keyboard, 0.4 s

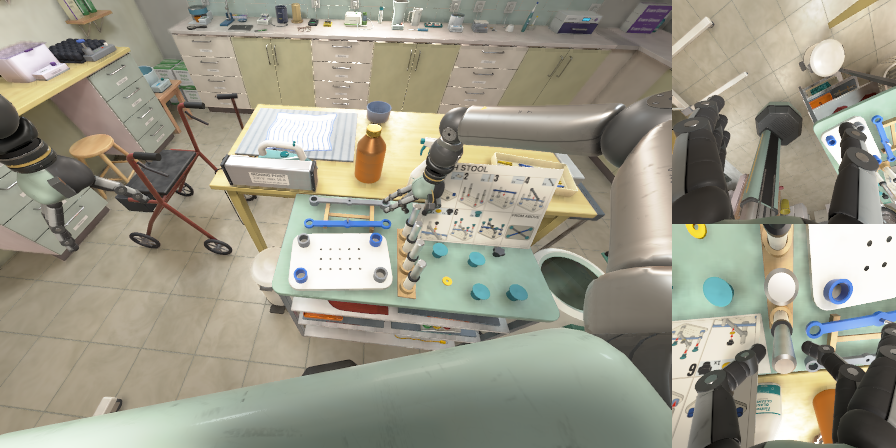R 267 598 497, -5 100 0, -99 -5 10, 41, tips 0 -31 145, 23 102 129, 0 28 147, -23 102 129. L -497 398 312, 0 100 -1, 64 1 77, 126, tips 0 76 145, 23 -74 147, 0 -74 147, -23 -74 147. Base. Camera 763, 0 80 59, 100 0 0

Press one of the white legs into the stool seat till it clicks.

R> f36 x11 thumb 0 5 0 middle 0 -7 0
